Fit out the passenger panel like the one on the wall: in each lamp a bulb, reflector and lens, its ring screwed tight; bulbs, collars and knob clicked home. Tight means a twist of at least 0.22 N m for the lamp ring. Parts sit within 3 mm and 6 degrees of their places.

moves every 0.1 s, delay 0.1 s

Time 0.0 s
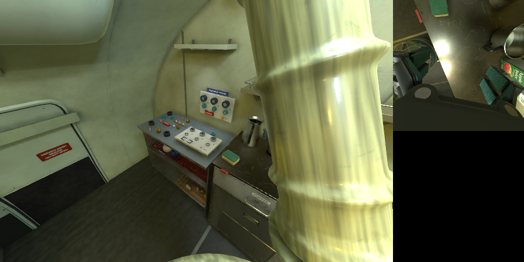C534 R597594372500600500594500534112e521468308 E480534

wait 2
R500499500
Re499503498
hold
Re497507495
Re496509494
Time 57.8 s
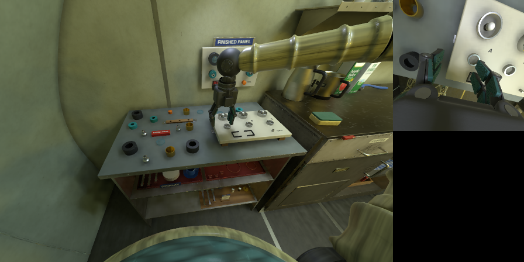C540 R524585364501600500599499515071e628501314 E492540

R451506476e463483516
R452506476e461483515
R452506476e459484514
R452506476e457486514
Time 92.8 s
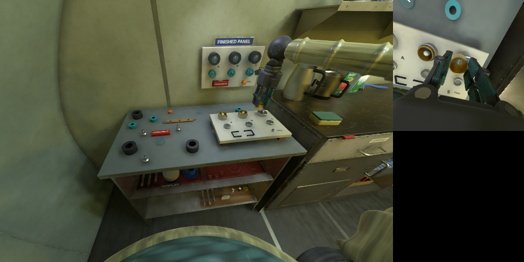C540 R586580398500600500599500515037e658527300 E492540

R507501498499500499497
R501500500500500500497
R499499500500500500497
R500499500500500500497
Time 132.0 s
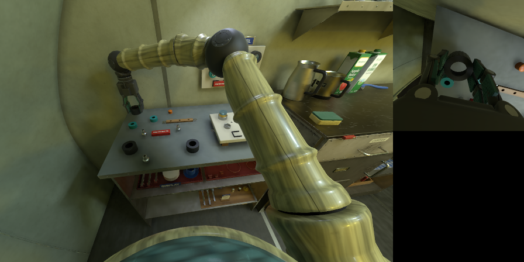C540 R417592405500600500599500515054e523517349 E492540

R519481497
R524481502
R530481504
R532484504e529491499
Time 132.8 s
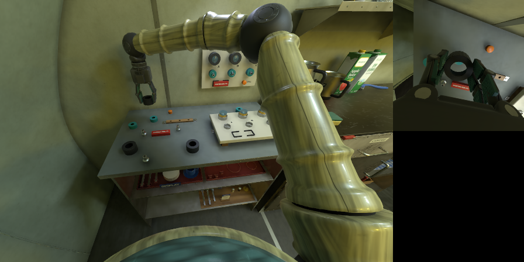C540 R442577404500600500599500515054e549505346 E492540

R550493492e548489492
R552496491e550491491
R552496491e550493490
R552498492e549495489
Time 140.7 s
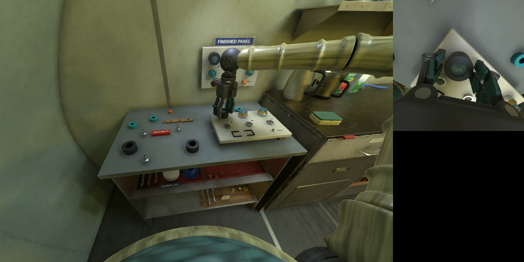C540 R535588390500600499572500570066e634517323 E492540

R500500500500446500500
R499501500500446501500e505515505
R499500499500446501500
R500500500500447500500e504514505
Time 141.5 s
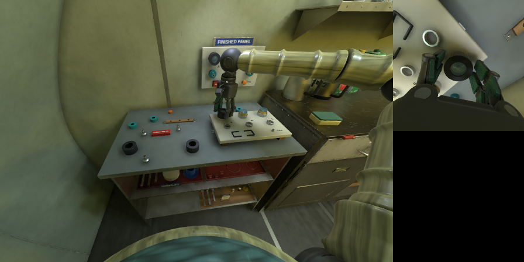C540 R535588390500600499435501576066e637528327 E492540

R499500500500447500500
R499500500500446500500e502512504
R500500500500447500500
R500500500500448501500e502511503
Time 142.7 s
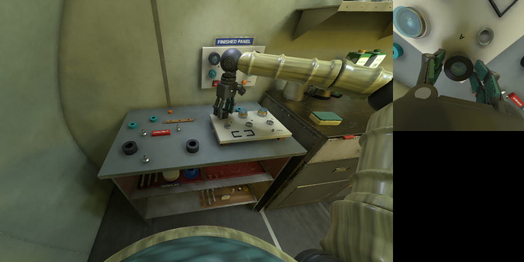C540 R535588390500600499419500441065e639537330 E492540

R500500500
hold
hold
R499500500500500500496
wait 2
R499500500500511500500
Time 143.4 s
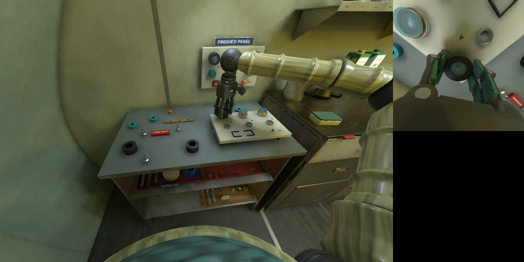C540 R535588390500600500419500442054e639537330 E492540

R500500500500524500500
R499500500500537500500e499495498
R499500500500547500500
R499500500500552500500e499492497
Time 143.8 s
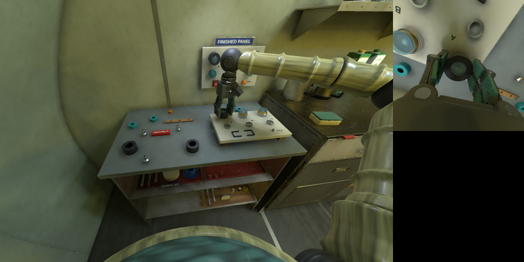C540 R535588390500600500402500479054e639535329 E492540

R499500500500553499500
R500500500500553500500e498490497
R499500500500553500500
R499500500499553499500e497489497
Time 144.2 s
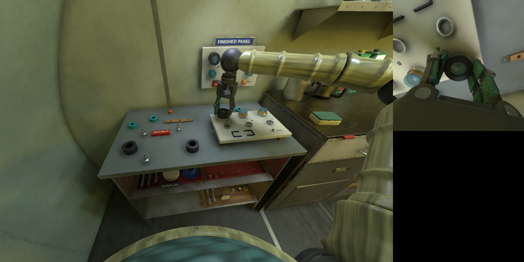C540 R535588390500600500422500563054e638530327 E492540

R499500500499553500500
R499500500499553500500e497489497
R500500500499553499500
R500500500499553500500e496488496
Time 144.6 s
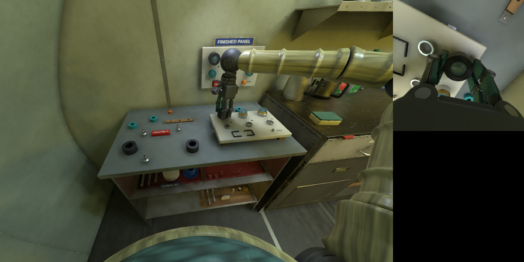C540 R535588390500600500490500600054e636525325 E492540

R499500500499553500500e496489496
R499500500499553500500
R499500500499553500500e495486496
R499500500499554500500
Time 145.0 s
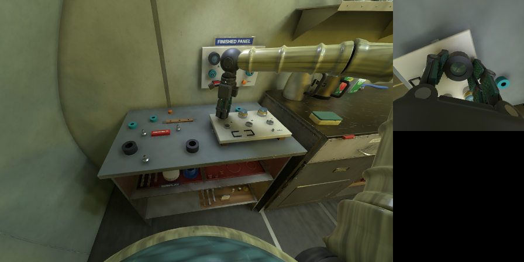C540 R535588390500600500556500583054e635520324 E492540

R499500500499553500500e494487496
R499500500499553500500
R499500500499553500500e493485495
R499500500499553500500
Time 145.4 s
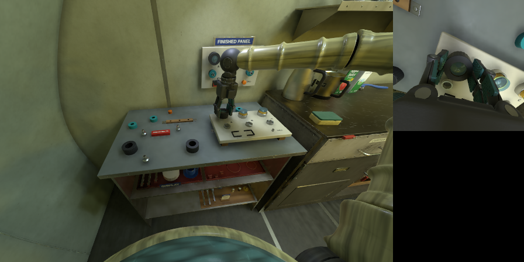C540 R535588390500600500600500508054e632512321 E492540

R499500500500553500500e492484494
R499500500500553500500
R499500500500553500500e490482493
R499500500500553500500
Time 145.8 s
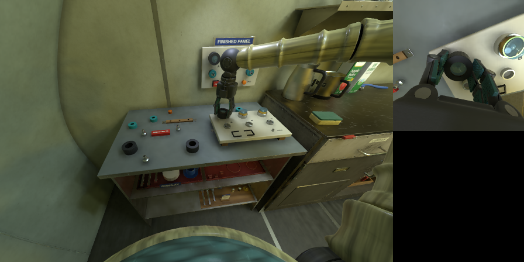C540 R535588390500600500582500443054e629506319 E492540

R499500500500553500500e487480492
R498500500500553500500
R498500500500551500500e484479492
R498500500500542500500
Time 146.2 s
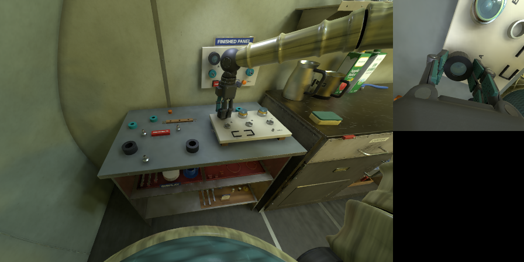C540 R535588390500600500508500400054e621495314 E492540

R499500500500530500511e489487495
R499500500500516500500
R499500500500506500500
hold
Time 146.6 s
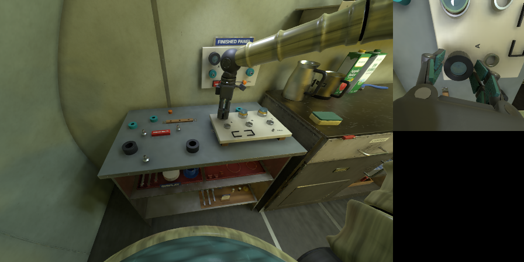C540 R535589390500600500479500402066e618491312 E492540

R499499499500498500500
R499499500500488500500
R500500500500476500500e510513506
R500500500500461500500
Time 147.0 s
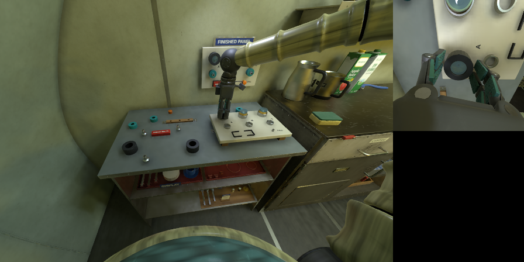C540 R535588390500600500497500400065e620493314 E492540

R500501500500450500500e517523510
R500500500500446500500e517525511
R500500500500445500500e516524510
R500500500500445500500e513523509
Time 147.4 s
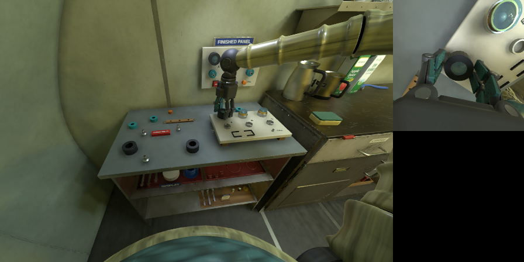C540 R535589390500600500568500426065e627503318 E492540

R499500499500445500500
R499500500500446500500e510520507
R500500500500446500500
R500501500500447500500e509518507
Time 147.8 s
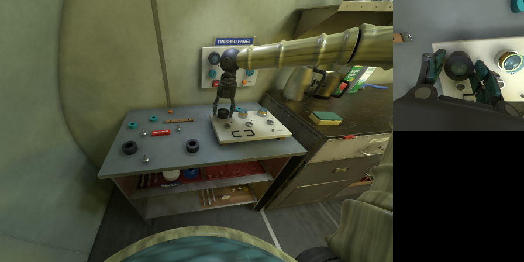C540 R535588390500600500600500499065e631511321 E492540

R499500499500447500500
R499500500500448500500e507517506
R500500500500448500500
R500500500500447500500e506516505
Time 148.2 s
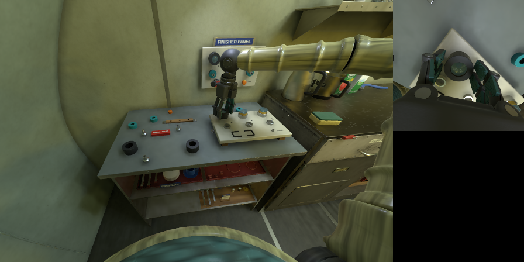C540 R535588390500600500578500562065e634517323 E492540

R500499500500447500500
R499500499500447501500e505514505
R499500499500448501500
R500501500500448500500e504514505
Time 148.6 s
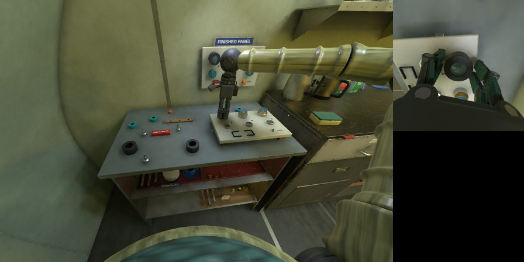C540 R535588390500600499511501599065e636523325 E492540

R500500500500447500500
R500500500500447500500e503513504
R500499500501447500500
R500500500500447500500e503512504
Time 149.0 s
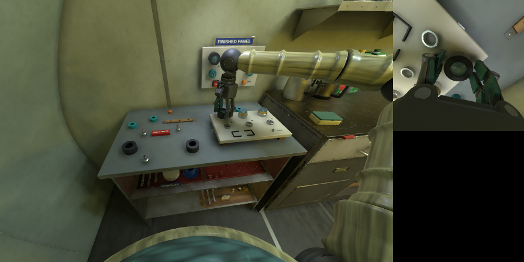C540 R535588390500600499437501578065e637528327 E492540

R499500499500447500500
R499501500500448500500e502511504
R499500500500448500500
R499499500500447500500e503511503
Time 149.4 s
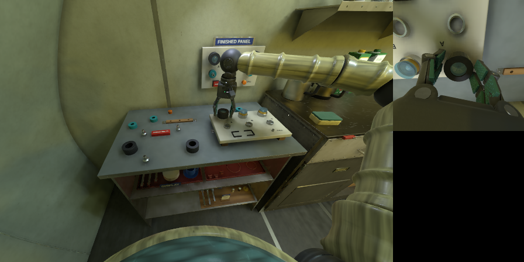C540 R535589390500600500401500510065e638533328 E492540

R500499500500447501500
R500500499500449500500e502511503
R500500499500458500500
R499500500500469500500
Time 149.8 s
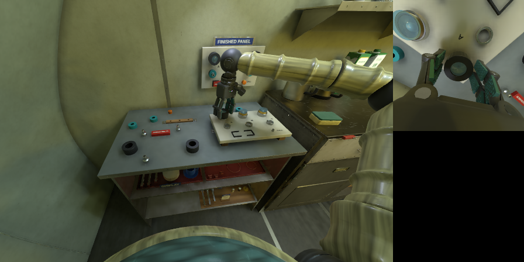C540 R535588390500600500421500439065e639537330 E492540

R499499500500483500500
hold
R500500500
R500500500500500500485
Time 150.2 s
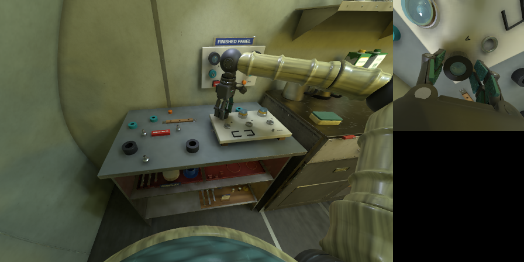C540 R535588390500600500436500423065e639538330 E492540

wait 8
R499500499
hold
hold
R499500499500512500500
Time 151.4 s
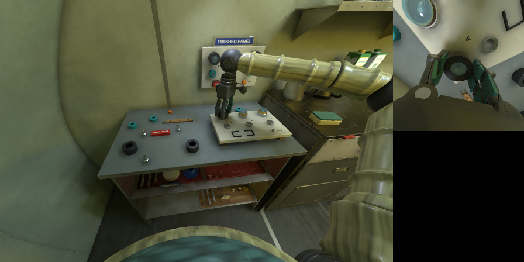C540 R535588390500600500436500423055e639538330 E492540

R499500499500525500500e499498500
R499500499500538500500
R499500499500548500500e499493498
R498500499500552500500
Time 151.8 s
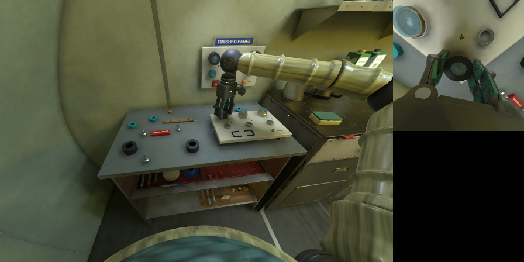C540 R535589390500600500414500448055e639537330 E492540

R499500499500553500500e498491497
R499500499500553500500
R499500499500553500500e497490497
R499500499500553500500
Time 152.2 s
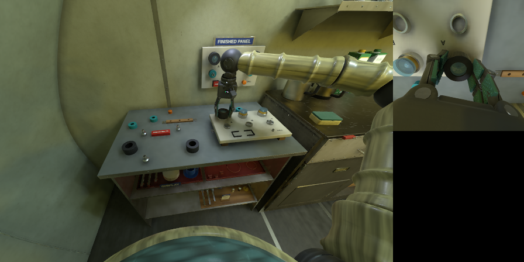C540 R535588390500600500403500524055e638533328 E492540

R498500499499553500500e496489498
R498500499499553500500
R499500499499553500500e497489497
R499500499499552500500
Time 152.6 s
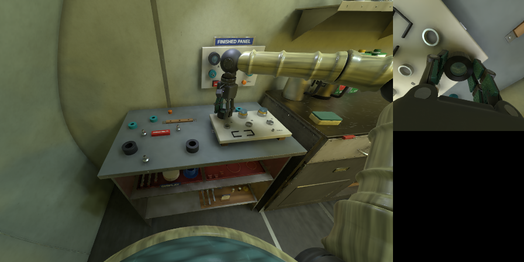C540 R535589390500600500448500586055e637528326 E492540

R499500499499552500500e496489497
R498500499499553500500
R498500499499553500500e495488497
R498500499499553500500
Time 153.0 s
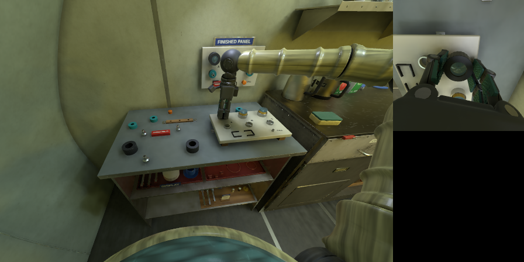C540 R535589390500600500524500597055e636522325 E492540

R498500499499553500500e495487496
R498500499499553500500
R498500499499552500500e494486496
R498500499499552500500
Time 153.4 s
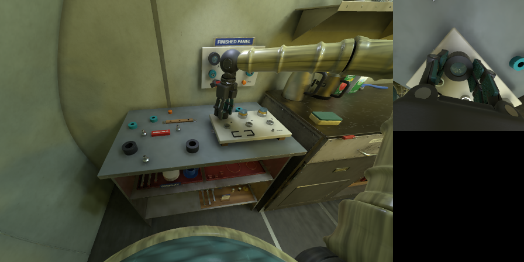C540 R535589390500600500586499551055e634516322 E492540

R498500499499553500500e493485495
R498500499499553501500
R498500499499554501500e491483493
R498500499500555500500e490482493
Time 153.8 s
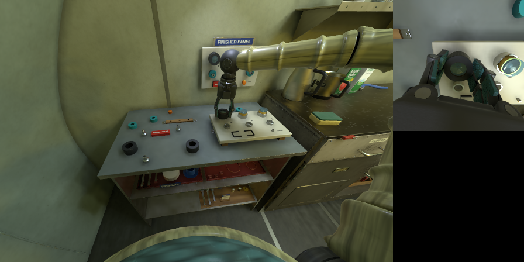C540 R535589390501600500597499476055e630510320 E492540

R498499499500555500500
R498499499500555500500e486478492
R498499499500556500500
R498499499500554500500e484478492
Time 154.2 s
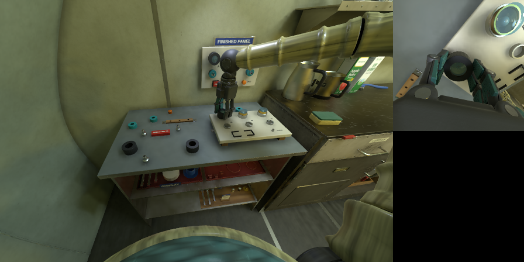C540 R535589390500600500539500408055e624498316 E492540

R498499499500544500500
R498499499500531500511
R498499499500517500500
hold
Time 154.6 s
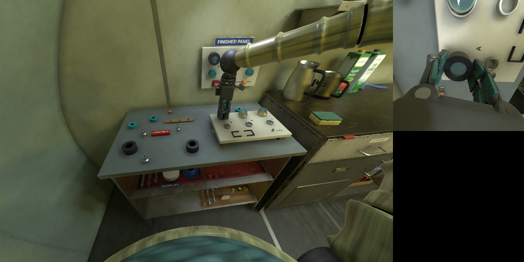C540 R535589390500600500485500401055e619492313 E492540

hold
R500500500500498500500
R499500500500488500500e506509504
R499500500500476500500
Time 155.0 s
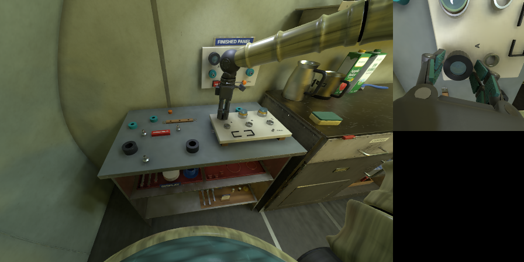C540 R535589390500600500483500402066e620493314 E492540

R500501501500462500500e514519508
R500500500500451500500
R500500500500446500500e517524510
R500500500500444500500
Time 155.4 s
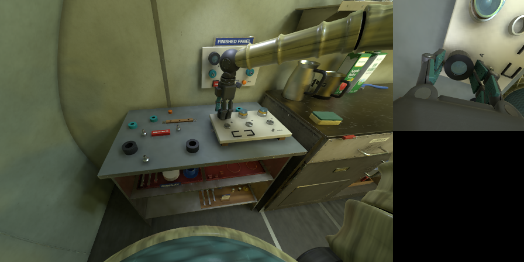C540 R535589390500600500533500405066e624499316 E492540

R500500500500444500500e513523509
R499500499500445500500
R500500499500446500500e510520507
R500500500500447500500
